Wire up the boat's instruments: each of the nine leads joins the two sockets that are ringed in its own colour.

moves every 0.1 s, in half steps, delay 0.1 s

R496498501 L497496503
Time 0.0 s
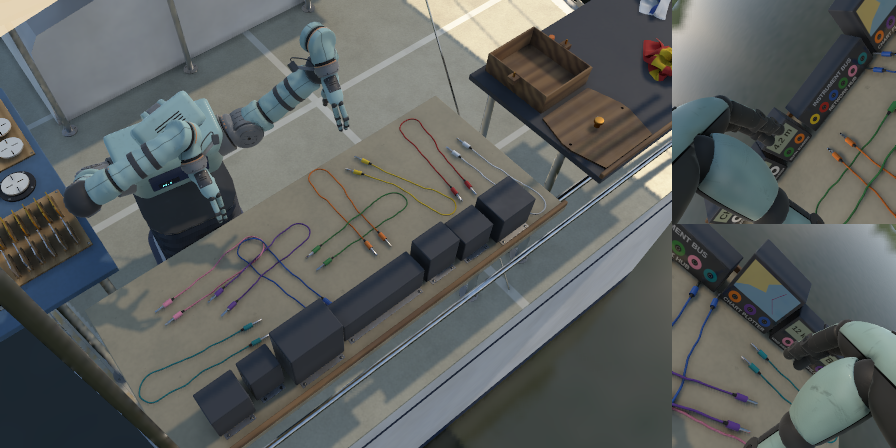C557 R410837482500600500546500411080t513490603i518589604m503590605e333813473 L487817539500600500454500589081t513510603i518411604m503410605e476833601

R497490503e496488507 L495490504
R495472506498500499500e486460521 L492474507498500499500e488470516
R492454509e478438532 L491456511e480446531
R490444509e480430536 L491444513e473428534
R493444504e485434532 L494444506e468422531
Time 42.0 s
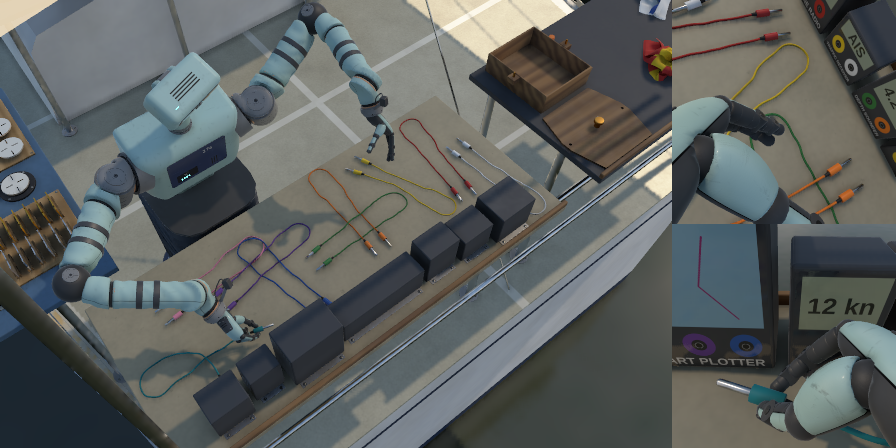C557 R433892419560575529527515405002t513530604i513551604m506538553e328837427 L519854534482550415435429472081t513510603i518411604m503410605e472809628

R521488535521530502500
R524490539521528502500e546494499
R525492540521528500500
R526492542520528498500
R528496544522528497500
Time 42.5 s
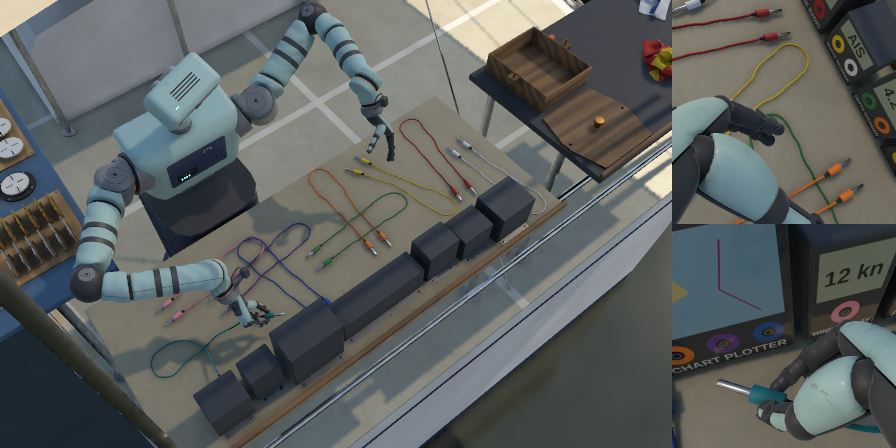C557 R440889428567570526500535406002t513530604i513551604m506538553e339837426 L519853534482550415435429472081t513510603i518411604m503410605e472809628

R528498544522530497500
R527498542520530496500
R529498541519528494500
R531500541521528494500
R531504539520528492500
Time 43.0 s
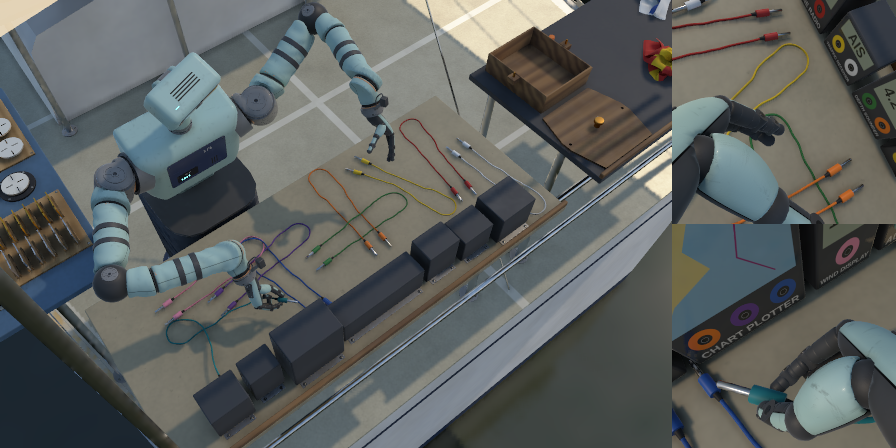C557 R449889440576562519477553418002t513530604i513551604m506538553e353839428 L520854534482550415435429472081t513510603i518411604m503410605e472809628

R530504537520528490500
R531506534519528488500
R530508530519530488500
R532508528517528488500
R532510524517528486500e537520518
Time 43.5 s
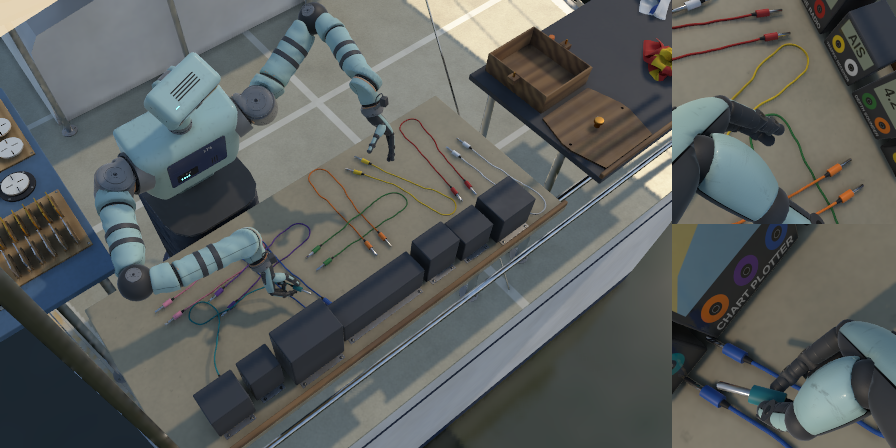C557 R459891449585552508463570439002t513530604i513551604m506538553e365846431 L520854534482550415435429472081t513510603i518411604m503410605e472809628

R531512518516530485500e535512519
R530514510516528483500e532510517
R529516506516528483500e530512516
R529518499514528483500e528514516
R528516489512526484500e524512518
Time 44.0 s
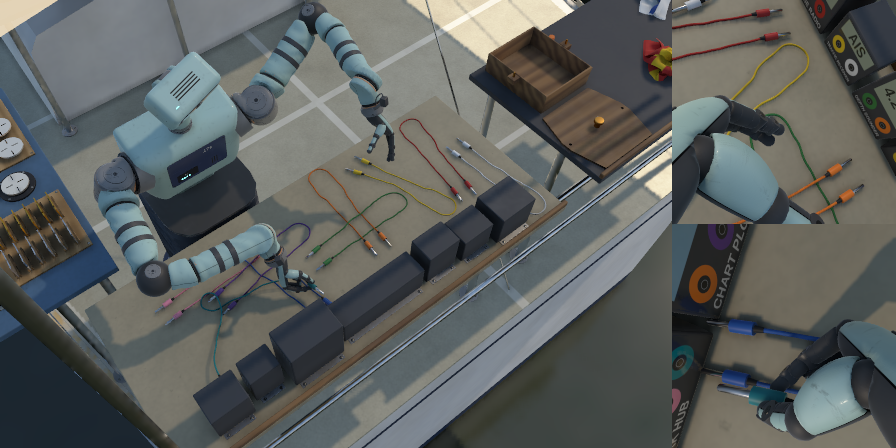C557 R469895453591539491460583462002t513530604i513551604m506538553e374850436 L520854534482550415435429472081t513510603i518411604m503410605e472809628

R525508480507516489500e519500513
R520500475e515488508
R511496482e509490503
R502496493
hold
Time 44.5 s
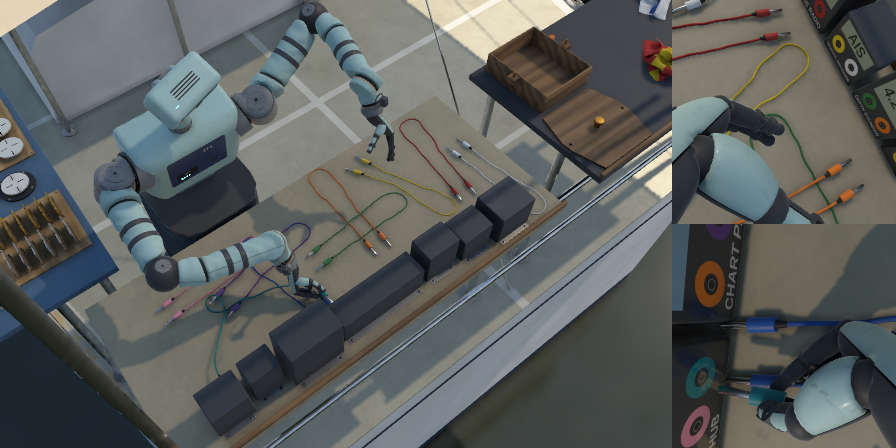C557 R476898448592533481463588472002t513530604i513551604m506538553e378849439 L520854534482550415435429472081t513510603i518411604m503410605e472809628

hold
hold
hold
R497496490
R497494482
R500496485
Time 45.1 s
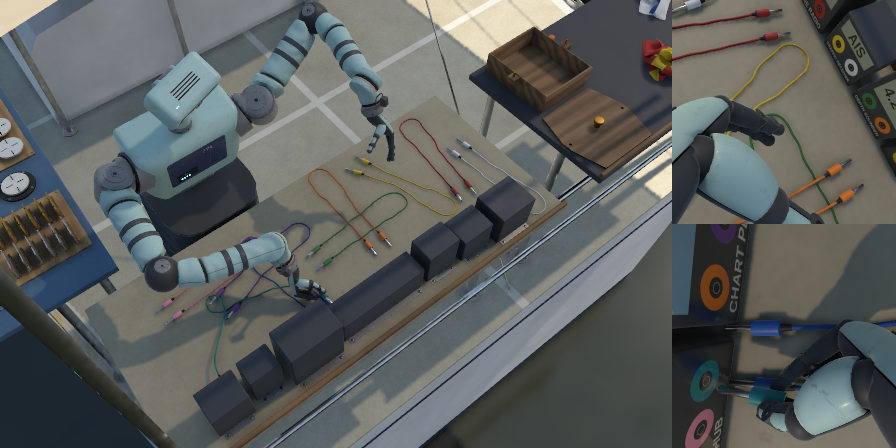C557 R476898446592533482463588472002t513530604i513551604m506538553e378849438 L520854534482550415435429472081t513510603i518411604m503410605e472809628

R503496489
R505496490
R505496490
R502496493500502500500
hold
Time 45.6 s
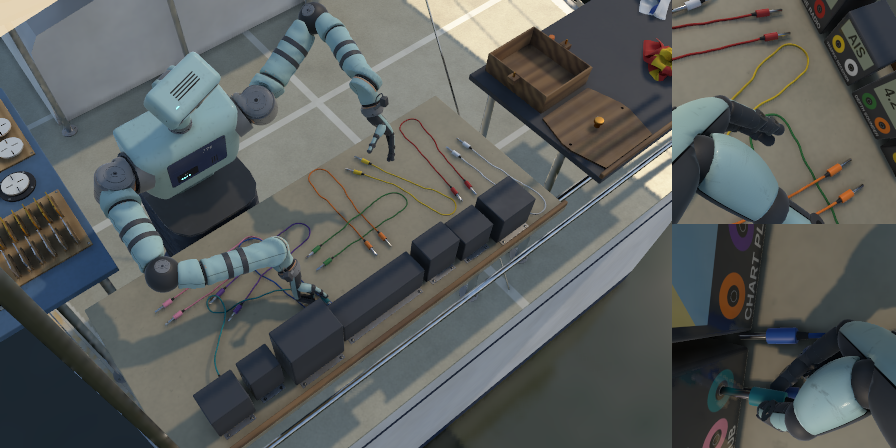C557 R477898443592533481462588472002t513530604i513551604m506538553e378849438 L520854534482550415435429472081t513510603i518411604m503410605e472809628

hold
hold
R501494502505506503500t503515494i503485494
R505492503507512504500t504523490i505477490
R507492496506510505500i505477489
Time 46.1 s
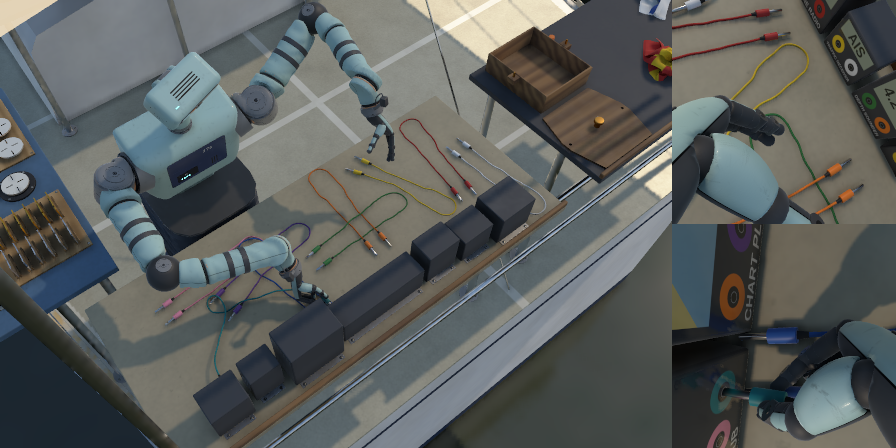C557 R478897443591535479460588475001t513530604i513551604m506538553e379849439 L519854534482550415435429472081t513510603i518411604m503410605e472809628

R507494489
R509496487500502500500t504523489
R510496484
R507496488
R503496491
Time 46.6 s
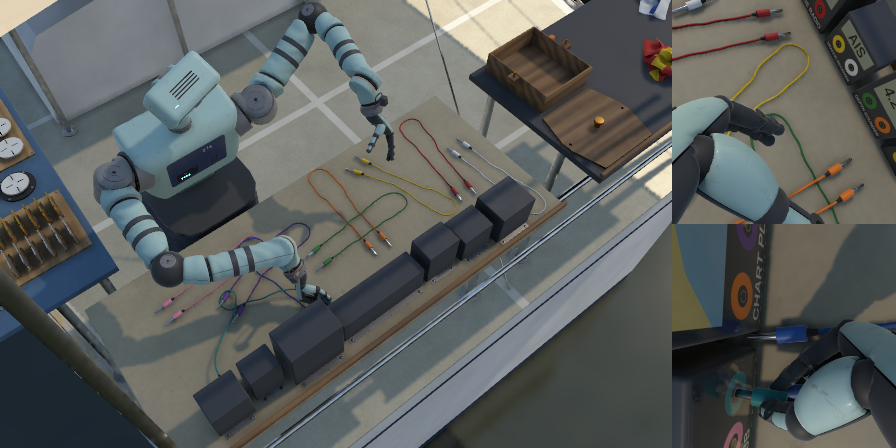C557 R480897441590537476458588478000t512531603i513551604m506538553e382848441 L519853534482550415435429472081t513510603i518411604m503410605e472809628

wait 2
Rt504517493i503482492
Rt501506498i501494498
Rt500499500i500501500
Rt500498500
Rt501498500i500501500
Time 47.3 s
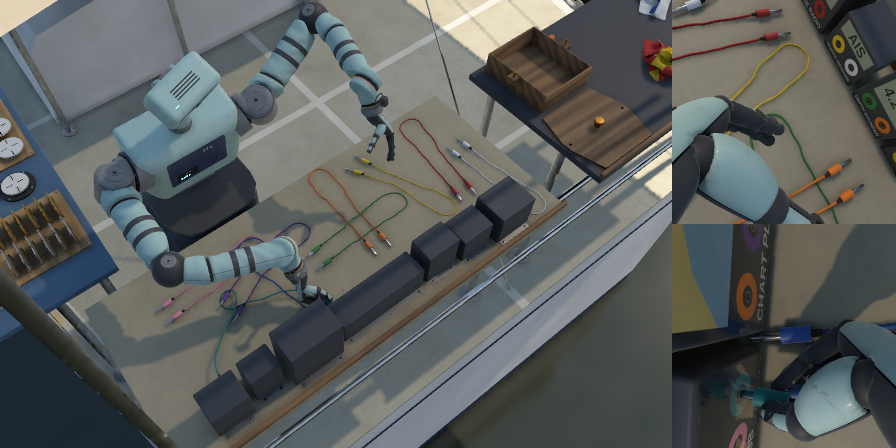C557 R480897440590537476458588478002t511530603i513553605m506538553e382848441 L520854534482550415435429472081t513510603i518411604m503410605e472809628

Rt501498500i500502500
R496496501t501498500
R491498511498496499500i500501500
R486500521495492497500t500496500m500499504
R484502524494492495500t500496501m500499506
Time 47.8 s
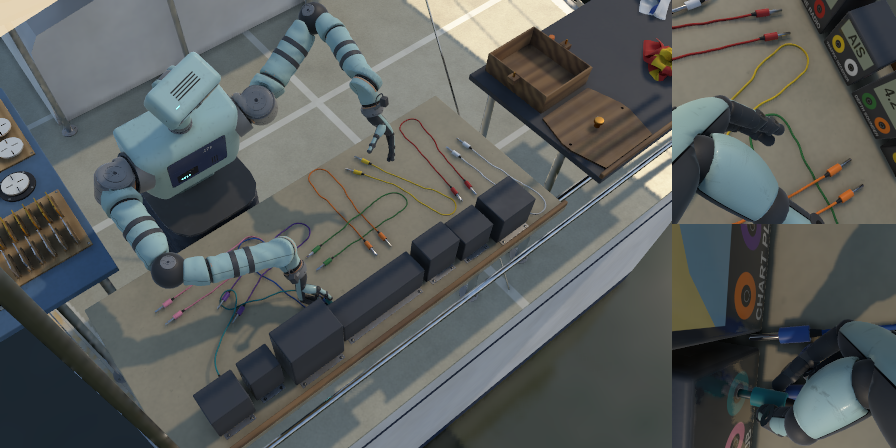C557 R480897441590536477459588476006t512527603i513555605m506538553e382848441 L520854534482550415435429472081t513510603i518411604m503410605e472809628

R486502521496492495500m500499506
R490500514t501498501i500501501m499500505
Rm499500504
Rm500500502
Rt500503500i500497500m500500502
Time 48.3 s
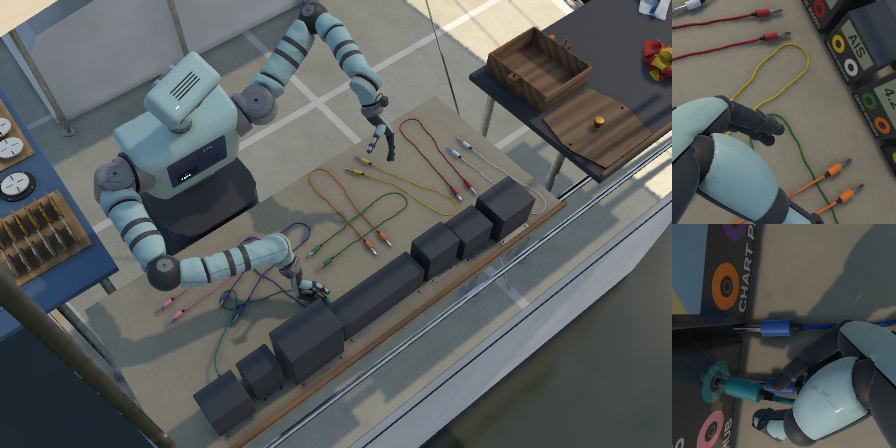C557 R478898445592533481462588472010t513523605i513556606m505536561e379849439 L520854534482550415435429472081t513510603i518411604m503410605e472809628

R496496501t500505500i500494500
Rt500505500i500494500
Rt500505500i501493500
Rt500505500i501493500
Rt500505500i501493500
Rt500505500i500498499
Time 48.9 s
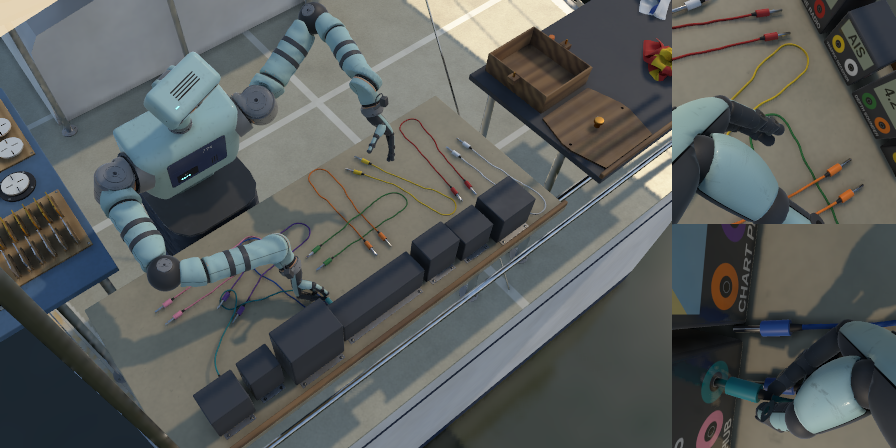C557 R477898445592533481462588472000t513530605i513548606m505536562e379849439 L520854534482550415435429472081t513510603i518411604m503410605e472809628

Rt500501500i500496499
Rt500507498i501491497m500500499
Rt501511496i502486495m500500497
Rt501513495i503484494
Rm500500497
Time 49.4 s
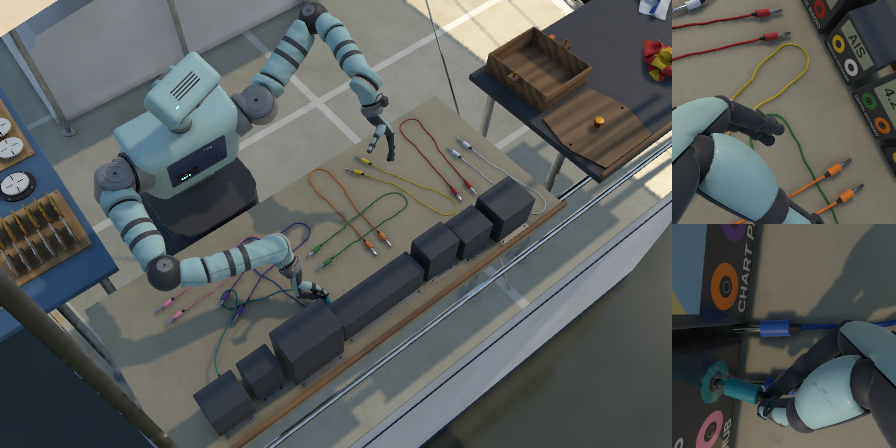C557 R477898445592534481462588472000t513532605i514545606m505536561e379849439 L520854534482550415435429472081t513510603i518411604m503410605e472809628

Rm500500497
hold
R498496501m500500497
R501496496
R505496490
R509496487m500500498
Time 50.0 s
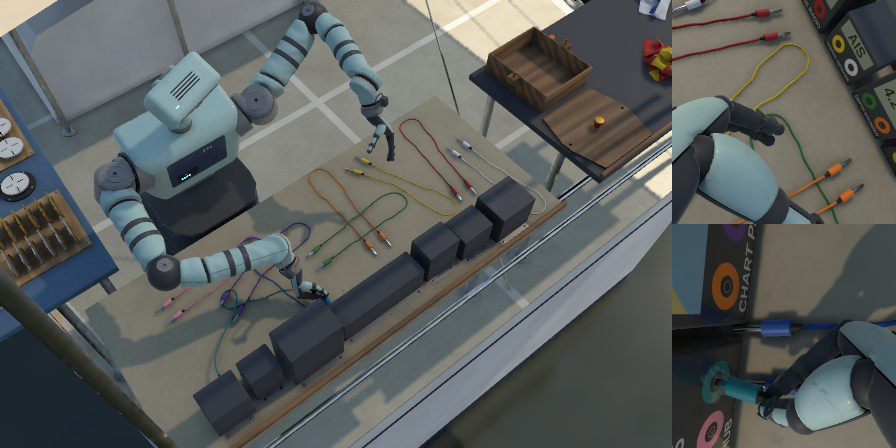C557 R478898445592534481462588472000t512532604i514545606m505536556e379849439 L519854534482550415435429472081t513510603i518411604m503410605e472809628

R511496482
R512496478
R514496477498500499500m500501498
R517496474
R517496474
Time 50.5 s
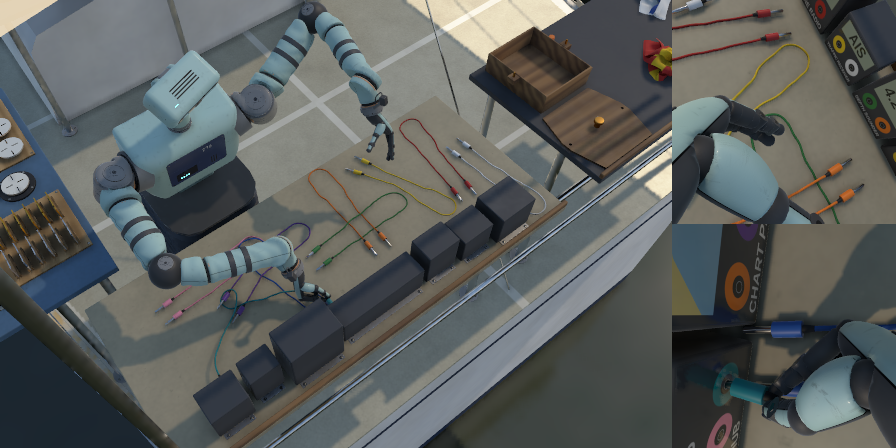C557 R480898443592534481462588472000t510533604i514545606m505537553e380850440 L519853535482550415435429472081t513510603i518411604m503410605e472809628

hold
hold
R500494494t504505498i502492497m500500502
R494494500t503493500i500505499m500499506
R492494502t503486501i499514500m500500507
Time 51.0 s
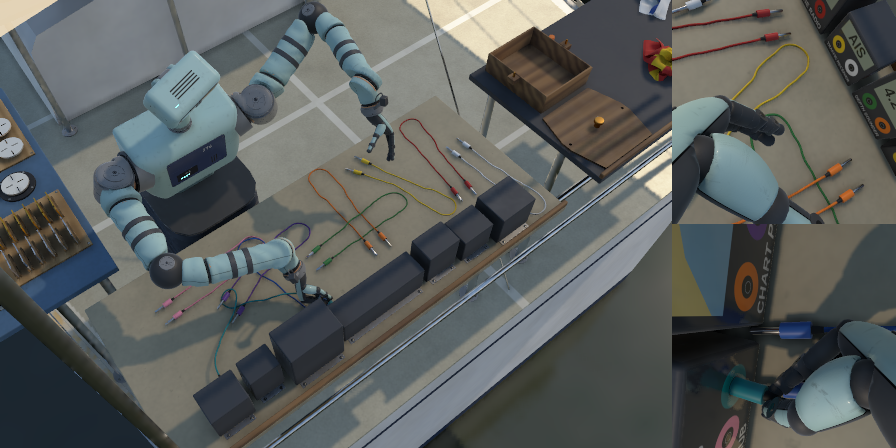C557 R480898442592534481462588472000t510533604i514546606m505537554e381850440 L520854534482550415435429472081t513510603i518411604m503410605e473809628

Rt502485501i499516499m500500507
R495494504i499513499
R495494506t500495500i500505500
R494496506t500499500i500501500m500500501
R492496507
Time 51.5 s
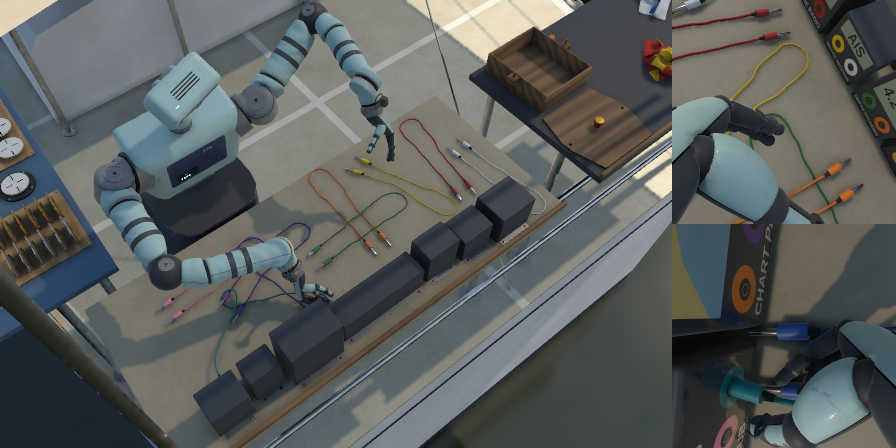C557 R480897442592533481462588472019t513518605i513562605m505537562e380849440 L519854534482550415435429472081t513510603i518411604m503410605e472809628

R481492508
R470482511
R459468517
R453452523
R456440526
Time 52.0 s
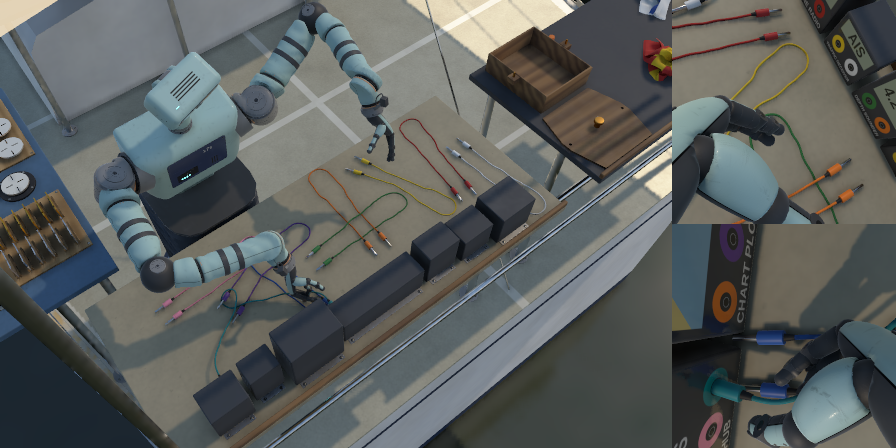C557 R472893446592533481462588472018t513518605i513561605m505537562e376846437 L520854534482550415435429472081t513510603i518411604m503410605e472809628

R461438524
R477458515
R491482505
hold
hold
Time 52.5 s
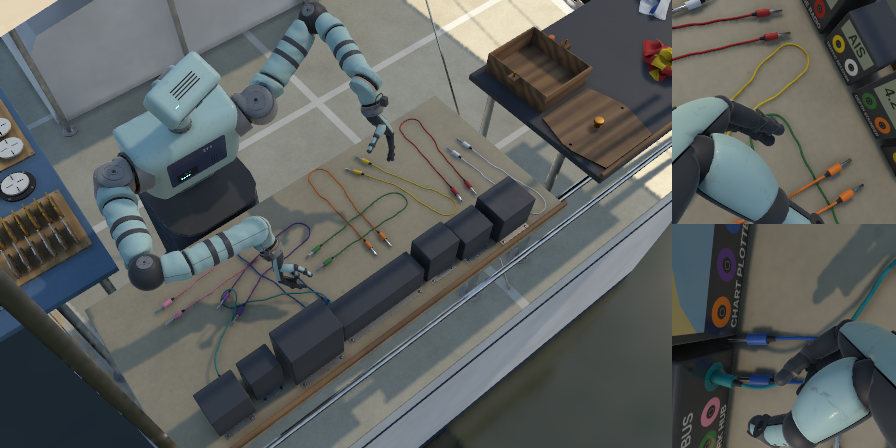C557 R466883450592533481462588472018t513518605i513561605m505537562e372838434 L520854534482550415435429472081t513510603i518411604m503410605e472809628

R498496501
hold
hold
R498496501
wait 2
R496496501
Li499500500m500506500
Li498500500m500528495
Li496500500m501547477
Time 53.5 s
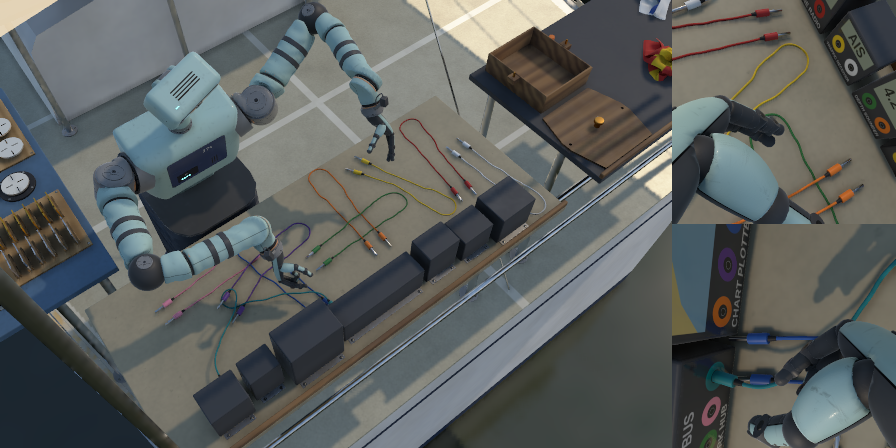C557 R466883450592533481462588472018t513518605i513561605m505537562e372838434 L520854534482550415435429472081t513510603i517411604m503414605e472809628

Li496500500m501543464
Lm503524467
Lm502508481
hold
Lm500501495
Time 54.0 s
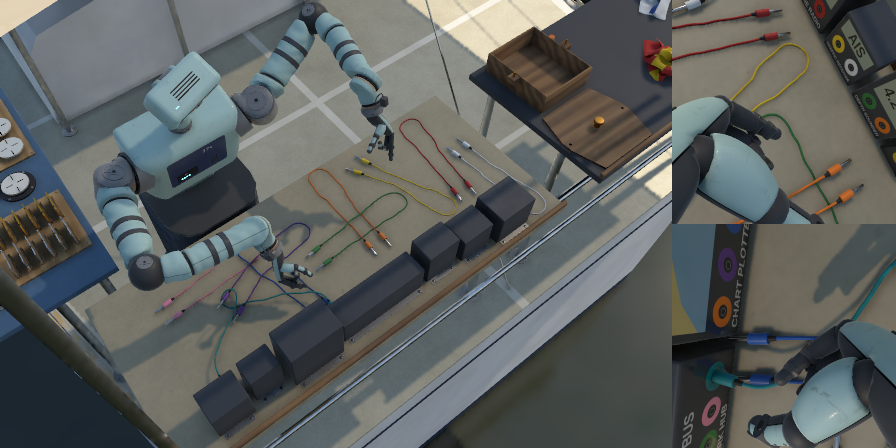C557 R466883450592533481462588472018t513518605i513561605m505537562e372838434 L520854534482550415435429472060t513511603i513412604m505463567e472809628

Lm500500496 B500501500
B496508500
B488520499
B480532498
B474541498
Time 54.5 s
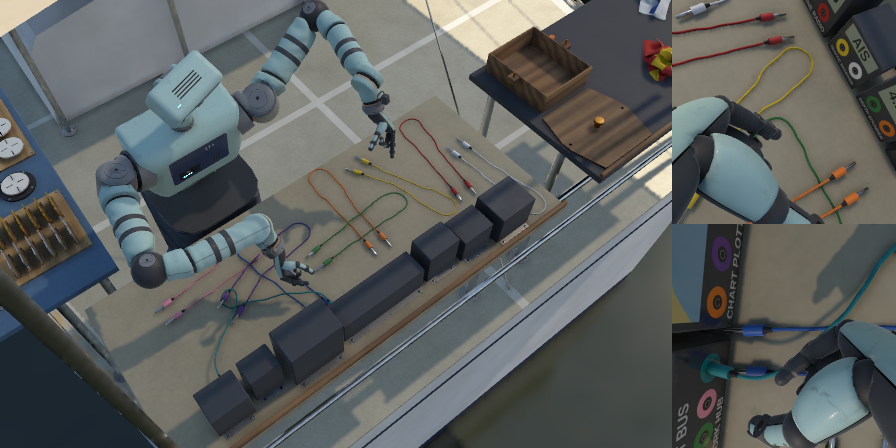C557 R468883454592533481463589472018t513518605i513561605m505537562e373838439 L521853538482551416435430472060t513511603i513412604m505463563e474809632

B472545498
B474543498
B479535498
B486523499
B494510500
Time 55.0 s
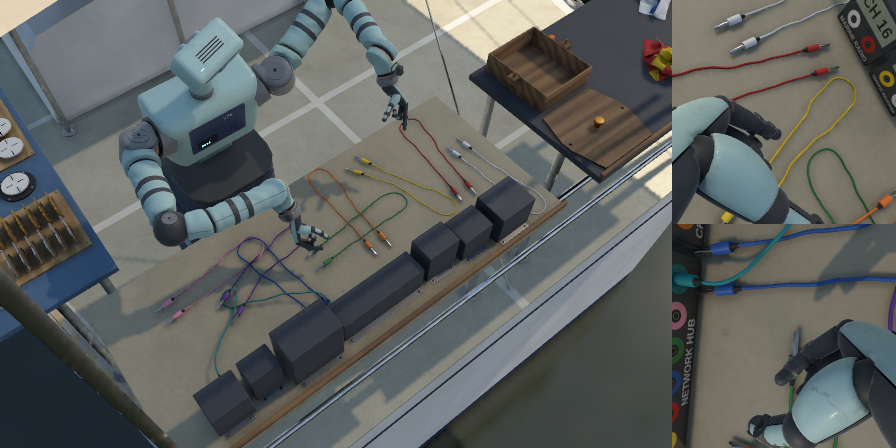C557 R478882480592533480462588471018t513518605i513561605m505537562e382838463 L532854564481550415435429473060t513511603i513412604m505463563e484809655

hold
hold
hold
hold
hold
